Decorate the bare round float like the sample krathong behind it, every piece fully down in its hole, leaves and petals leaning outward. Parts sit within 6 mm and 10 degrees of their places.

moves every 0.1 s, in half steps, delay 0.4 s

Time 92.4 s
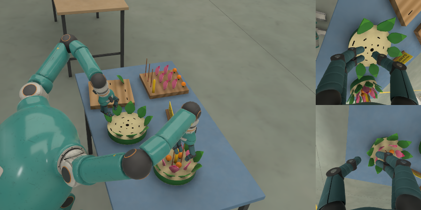C540 R548749470500600500440500580034t500474646i512525647m488525647e501697412 L468777564525594522560467573017t500517645i512483647m488484646e410710611

L490506623506520494500
L490508623507522492500
L489508625507522492500
L489508625507520492500
L491510625507522490500
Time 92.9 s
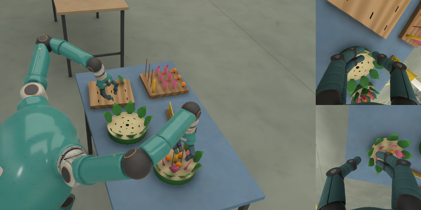C540 R548749470500600500440500580034t500474646i512525647m488525647e501697412 L465778602535592519572460557017t500517645i512483647m488484646e378718620

L491512625509522490500e477502495
L489512625511522491500e490504499
L492512617512524489500
L493516607512524489500
L498518577511522491500
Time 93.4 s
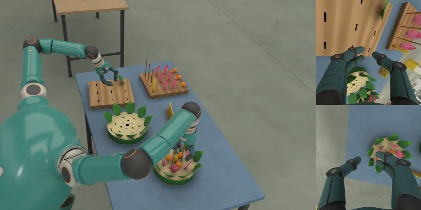C540 R548749470500600500440500580034t500474646i512525647m488525647e501697412 L461781636546587516579452539017t500517645i512483647m488484646e361723619

L504518546510516495500
L506514519506508496500
L503506505
hold
hold
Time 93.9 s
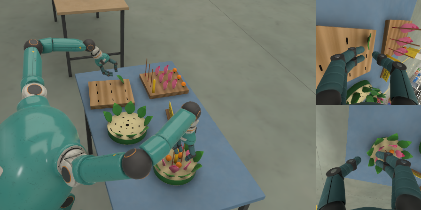C540 R548749470500600500440500580034t500474646i512525647m488525647e501697412 L459785662555582514580443519017t500517645i512483647m488484646e361725620

hold
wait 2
L508512501
L518528504
L527540507
L530542505t500496500i500505499m500503500
